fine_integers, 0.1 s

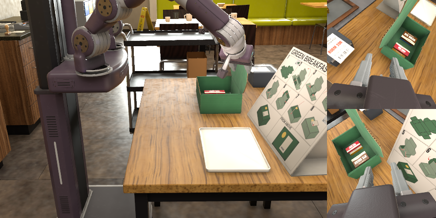R 574 -248 222, 33 70 -63, 89 -46 -4, 40. L 579 241 222, 31 -70 -64, -90 -44 6, 40. Base. Camera 333 -1335 520, -2 92 -38, 100 2 -2
57358,-24831,22206,-21280,-12679,-9771,3955,57868,24073,22183,21158,-12795,9419,4026,0,0,0

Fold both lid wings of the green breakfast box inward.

59826,-23934,22543,-19110,-15947,-8397,3955,60306,23175,22514,19084,-15813,8163,4026,10,-2,0
